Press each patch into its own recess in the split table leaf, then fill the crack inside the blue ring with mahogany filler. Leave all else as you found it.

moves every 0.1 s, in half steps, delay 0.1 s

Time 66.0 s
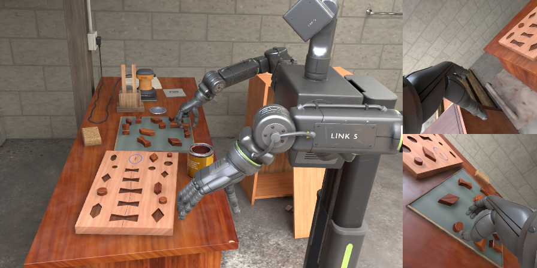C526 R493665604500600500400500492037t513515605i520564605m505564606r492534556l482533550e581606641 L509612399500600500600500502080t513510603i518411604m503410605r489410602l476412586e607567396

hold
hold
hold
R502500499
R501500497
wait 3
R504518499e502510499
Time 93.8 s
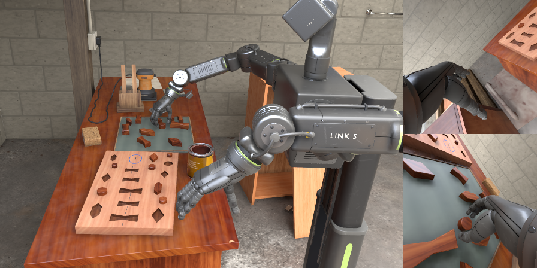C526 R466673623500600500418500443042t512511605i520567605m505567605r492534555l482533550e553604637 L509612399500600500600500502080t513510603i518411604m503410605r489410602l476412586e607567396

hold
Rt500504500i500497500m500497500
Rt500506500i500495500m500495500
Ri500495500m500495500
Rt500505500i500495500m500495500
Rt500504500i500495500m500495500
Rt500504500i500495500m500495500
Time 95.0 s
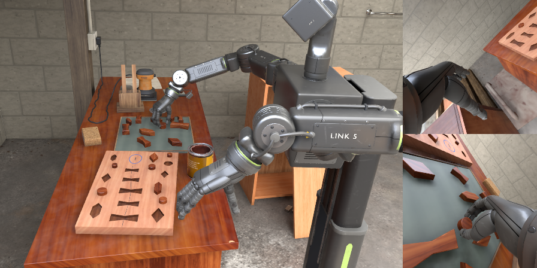C526 R466673623500600500418500442026t512518604i520556606m506557606r492534555l482533550e553604637 L509612399500600500600500502080t513510603i518411604m503410605r489410602l476412586e607567396

Ri499495499r500500497
R502496499i499494498m500494498l501501498
R502478499t501512497i499493498r500500498
R502458495r500500498l500500498
R507436477
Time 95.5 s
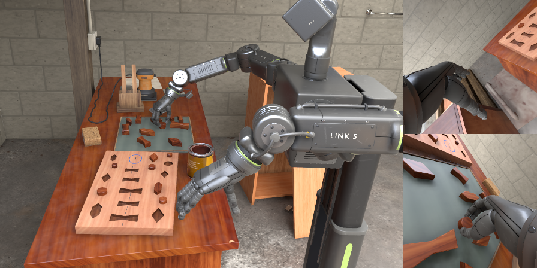C526 R466671623500600500418500442023t513521604i520557605m505557605r492534552l483533547e554603638 L509612399500600500600500502080t513510603i518411604m503410605r489410602l476412586e607567396

R512426449r500500498l500500498
R518444416
R522470391r500500498l500501498
R523490376
R525498369e486492496 Le498500501
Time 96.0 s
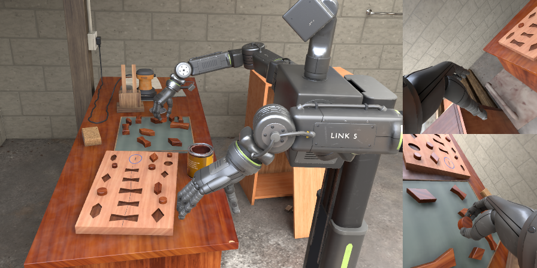C526 R468661611500600501418500443023t513521604i520557605m505557605r492534549l482534545e557601639 L509612399500600500600500502080t513510603i518411604m503410605r489410602l476412586e607567396

R525500369r500501499l500501499e477490493
R527500368e467490490
R527500370e458494487
R527500368e444492479
R525500369r499501499
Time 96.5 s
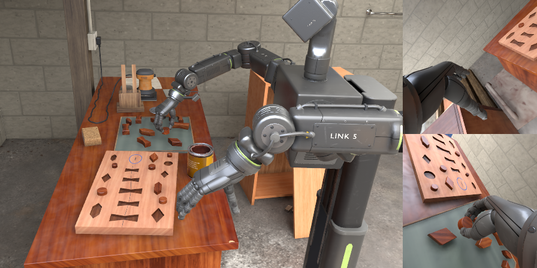C526 R473661583500600501418501443023t513521604i520557605m505557605r492535548l482535543e552600637 L509612399500600500600500502080t513510603i518411604m503410605r489410602l476412586e607567396

R526500371
R527500370
R526502373
R524512390e424502452
R517524414
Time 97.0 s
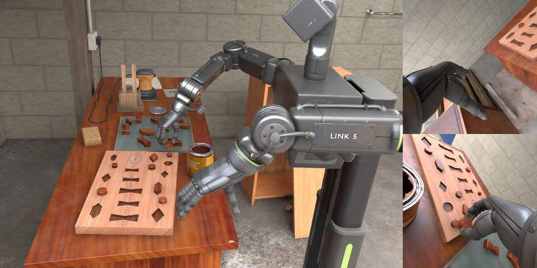C526 R478661555500600501418501442023t513521604i520557605m505557605r491536547l482535543e536599630 L509612399500600500600500502080t513510603i518411604m503410605r489410602l476412586e607567396

R513532445
R508534468498500501500
R506524487
hold
hold
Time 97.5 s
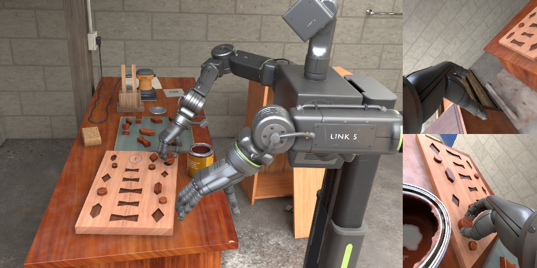C526 R480667542500600500418500443023t513521604i520557605m505557605r491536547l482535543e527602623 L509612399500600500600500502080t513510603i518411604m503410605r489410602l476412586e607567396

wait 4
R501498502
hold
hold
R495500504
R491500503
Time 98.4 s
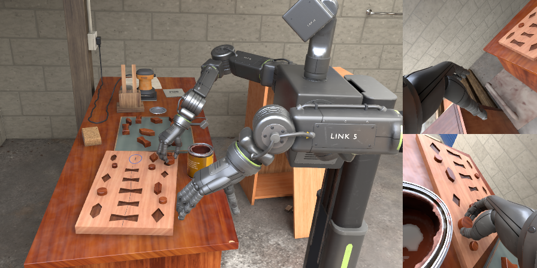C526 R480667542500600500418500443023t513521604i520557605m505557605r491536547l482535543e527602623 L509612399500600500600500502080t513510603i518411604m503410605r489410602l476412586e607567396

R491502503
R494502502
R501504502
R503506501
R503508501
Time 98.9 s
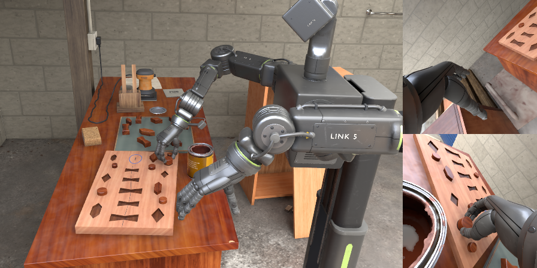C526 R479668542500600500418500443023t513521604i520557605m505557605r491536547l482535543e526602622 L509612399500600500600500502080t513510603i518411604m503410605r489410602l476412586e607567396

R503508501
hold
hold
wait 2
R501502502
R501506502
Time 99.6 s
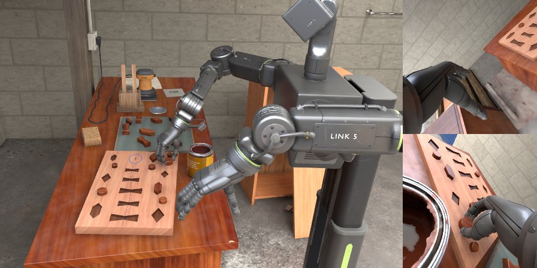C526 R479670542500600500418500443023t513521604i520557605m505557605r491536547l482535543e526603622 L509612399500600500600500502080t513510603i518411604m503410605r489410602l476412586e607567396

R503508501
R503506501
hold
R503498501t501509498i500496499m499495499
Rt500503500i500498500m500498500
Rt500499500i500501500m500501500
R501498502t500499500
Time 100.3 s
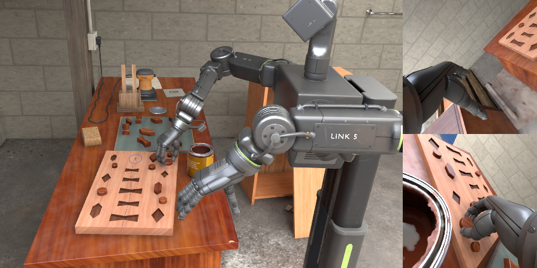C526 R479670542500600500418500443025t513520605i520557605m505558606r491536547l482535543e526604622 L509612399500600500600500502080t513510603i518411604m503410605r489410602l476412586e607567396

Rt500498500i500502500m500502500
Rt500498500i500503500m500503500
Rt500496500i500505500m500505500r500500501l500500501
Rt500497500r500498503l500499503
Rr500499505l500499502
Rr500499503l501498504
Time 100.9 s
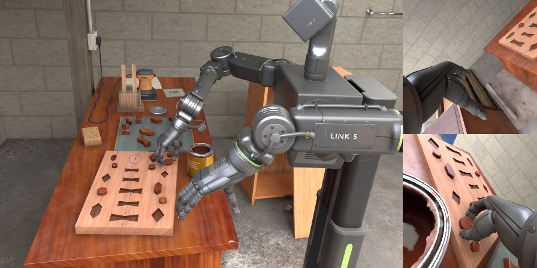C526 R479670542500600500418500443034t513516605i520562605m505563605r491535548l481535544e526604622 L509612399500600500600500502080t513510603i518411604m503410605r489410602l476412586e607567396

R503494501r500500502l500500503
R503472501r500500502
R499448511t500498500i500502500m500502500l500500501
R492446545500498500500r500500502l501500501
R484458584500494500500
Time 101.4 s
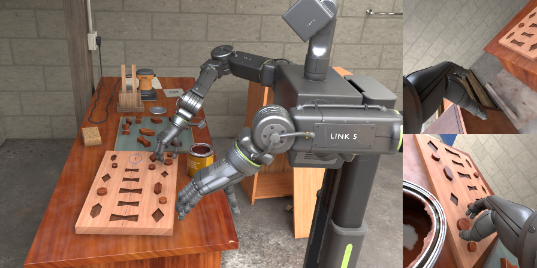C526 R478665543500600500418500443037t512514605i520564605m505565606r491534553l481534548e528601624 L509612399500600500600500502080t513510603i518411604m503410605r489410602l476412586e607567396

R478480615500492500500r500500502l501500501e574482549
R474494629500490500500e575490546
R474502634500490500500e571500539
R471504632500490500500l500499501e561506530
R471506632500490500500e550508523
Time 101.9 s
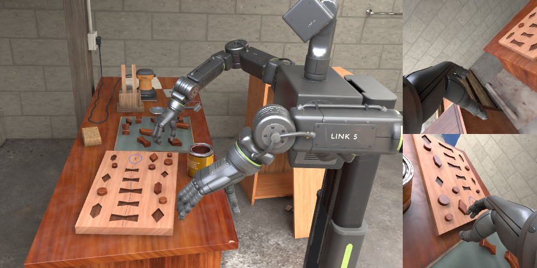C526 R473662568500600500422500437039t512513605i520565605m505566606r491534555l482533550e544599634 L509612399500600500600500502080t513510603i518411604m503410605r489410602l476412586e607567396

R471506632500492500500e542508517
R473506632501492502500e532508512
R473506632501490502500e519506506
R473506632503490501500
R473506632502490499500
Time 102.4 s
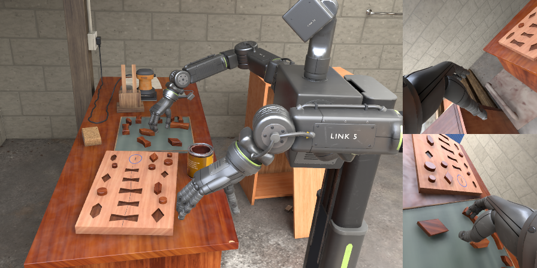C526 R467663594500600499426499433039t512513605i520565605m505566606r491534555l482532550e550600636 L509612399500600500600500502080t513510603i518411604m503410605r489410602l476412586e607567396

R473504632502490499500
R474506629502490499500
R474504623503490501500
R478504613503492501500
R482504591501494502500
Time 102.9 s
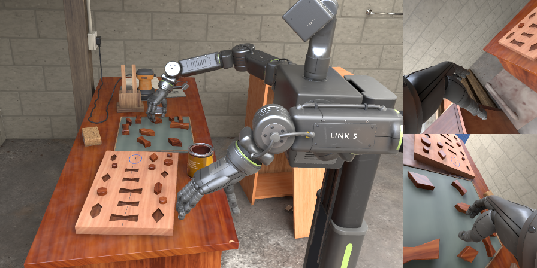C526 R461665625500600499432500427039t512513605i520565605m505566606r491534555l482532550e544604634 L509612399500600500600500502080t513510603i518411604m503410605r489410602l476412586e607567396

R487504568
R494502538502496499500
hold
hold
hold
